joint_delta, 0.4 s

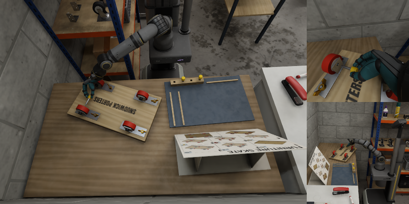R joints 1 47 -60 83 49 29 61, 518 -417 67, 72 -8 -69, -34 -90 -25, 14, tips 13 25 104, 20 51 105, 5 52 105. Torso joints 411. Base. Camera 973 -34 890, -44 -4 -90, 1 100 -5

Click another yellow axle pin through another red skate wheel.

R497503499503501493505486t501506498i500498499m500496499 B500500500
